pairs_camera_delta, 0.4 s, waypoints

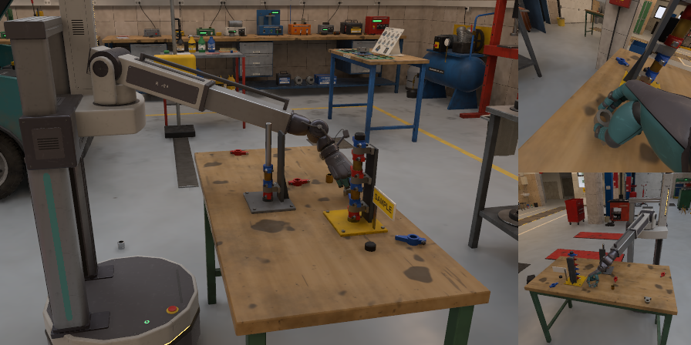R 324 52 1613, 41 81 42, 27 33 -90, 26, tips 15 29 121, 24 68 123, 6 71 122, -9 30 73, -16 31 64. Base. Camera 637, 0 -94 -34

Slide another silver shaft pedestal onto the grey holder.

position x=-38 y=-27 z=+4 rotation rx=+0.0 ry=+11.1 rz=+3.9 grip=-15 thumb thumb_x=+2 thumb_y=+17 thumb_z=-6 index index_x=-1 index_y=-9 index_z=-2 middle middle_x=+0 middle_y=-10 middle_z=-3 ring ring_x=+0 ring_y=-2 ring_z=-6 little little_x=+1 little_y=-1 little_z=-4 | base forward=+0 left=+0 turn_left=+0.0
